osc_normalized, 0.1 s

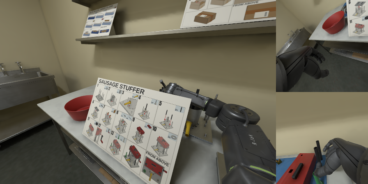R 667 -538 164, 77 11 -63, 22 -97 9, 24, tips 13 14 90, 13 65 91, 5 37 63, -8 34 56, -18 33 50. L 492 270 191, 0 0 -100, -100 0 0, 28, tips 12 -19 104, 20 -59 105, 5 -60 105, -8 -34 56, -18 -33 50. Base. Head -28 24. Camera 135 -43 481, 81 -42 -42, -46 -89 0

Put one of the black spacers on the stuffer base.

[0.041, -0.050, -0.005, 0.040, -0.042, -0.071, 0.39, 0.000, 0.000, 0.000, 0.000, 0.000, 0.000, 0.000, 0.000, 0.000, 0.000, 0.000, 0.000, 0.000, 0.000, 0.000, 0.000, 0.000, 0.000, 0.000, 0.000, 0.000, 0.30, 0.000, 0.000, 0.000, 0.000, 0.000, 0.000, 0.000, 0.000, 0.000, 0.000, 0.000, 0.000, 0.000, 0.000, 0.000, 0.000, 0.000, 0.000, 0.000, 0.000]
